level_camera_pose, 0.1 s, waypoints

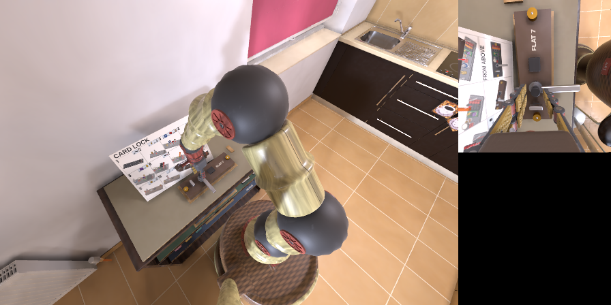R -145 787 380, -3 100 4, 67 5 -74, 38. Base. Camera 905, 0 84 54, 100 0 0
R464697345497600504567505426038 B500500500

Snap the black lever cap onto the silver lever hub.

R470679338496600503567505425038
